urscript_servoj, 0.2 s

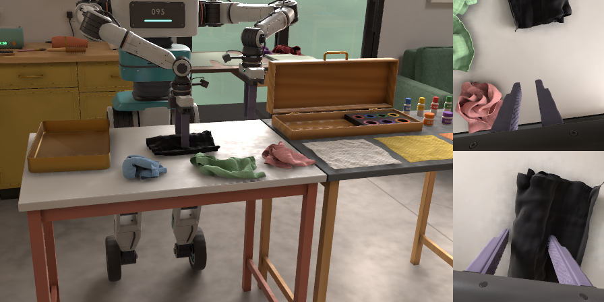R joints 90 2 -115 83 -87 65 -13, 422 36 20, 0 0 -100, 100 8 0, 70. L joints 98 46 -107 94 95 -79 -43, 494 254 123, 0 1 -100, -100 -1 0, 26. Torso joints 387. Base. Camera 2111 -300 618, -90 27 -35, 27 96 3
servoj([1.5729, 0.0276, -2.0094, 1.4560, -1.5145, 1.1311, -0.2331]) # right
rq_move(116) # right
servoj([1.7125, 0.8076, -1.8649, 1.6380, 1.6550, -1.3798, -0.7514]) # left
rq_move(202) # left
set_torso([0.387])
set_base([0.000, 0.000, 0.0000])

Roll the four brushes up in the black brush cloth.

servoj([1.5672, 0.0258, -2.0128, 1.4519, -1.5186, 1.1270, -0.2336]) # right
set_base([0.000, 0.000, 0.0002])
